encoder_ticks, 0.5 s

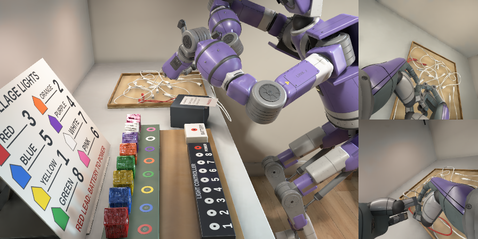R joints 151 17 -117 122 -136 91 10, 571 2 122, 69 43 -57, 53 -85 0, 0, tips 18 35 106, 20 56 109, 6 44 63, -10 43 56. L joints 101 34 -47 101 78 -76 100, 574 -1 136, -18 -88 -45, -80 -13 58, 0, tips 17 -34 107, 19 -55 109, 6 -43 65, -10 -41 57. Torso joints 266. Base. Camera 616 1199 465, -4 -92 -40, -100 5 -1
3769,2239,722,3441,503,3088,2159,0,18,35,106,20,56,109,6,44,63,-10,43,56,3198,2440,1516,3202,2932,1187,3183,0,17,-34,107,19,-55,109,6,-43,65,-10,-41,57,266,0,0,2048

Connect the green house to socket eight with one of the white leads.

3769,2238,722,3439,503,3087,2158,15,16,22,106,17,70,107,6,44,68,-10,41,61,3197,2439,1515,3203,2932,1188,3185,0,20,-54,93,23,-33,93,6,-44,64,-10,-42,56,266,0,0,2048
